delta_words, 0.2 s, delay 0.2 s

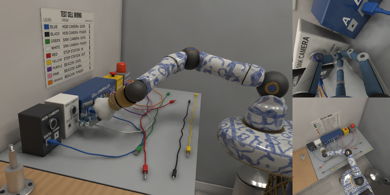R -218 381 818, -79 58 20, 56 82 -14, 2, tips 0 -5 140, 10 2 143, -11 3 143. Base. Camera 433, 2 32 95, 100 -7 0

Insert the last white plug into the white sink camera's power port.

R left 4 away 1 open 16t500510494i466490472m533490473 B500500500
